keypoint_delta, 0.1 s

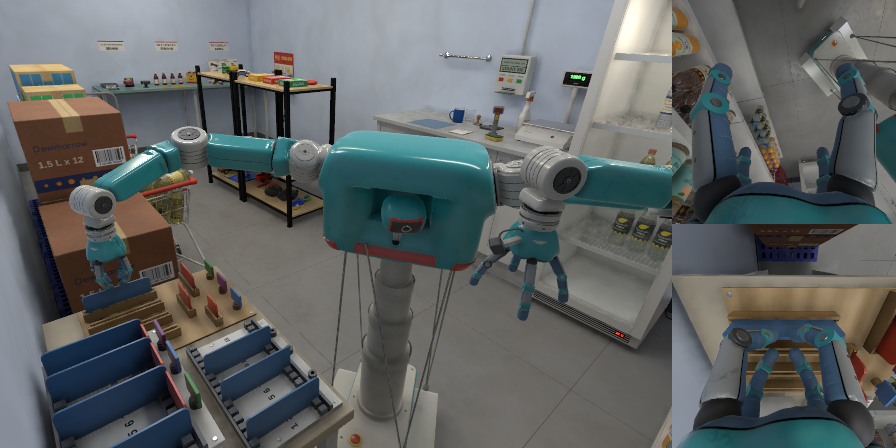R -531 573 796, 1 100 0, 100 -1 -9, 22, tips 0 -18 123, 18 0 123, 0 17 123, -18 0 123. L 334 394 559, 0 100 0, -96 0 29, 126, tips 0 73 123, 73 0 123, 0 -73 123, -73 0 123. Base. Camera 1485, 1 45 89, 100 -3 0

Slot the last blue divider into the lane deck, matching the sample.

R499518502505501499495501499t500504500i496500500m500495500r505500500 L500500500
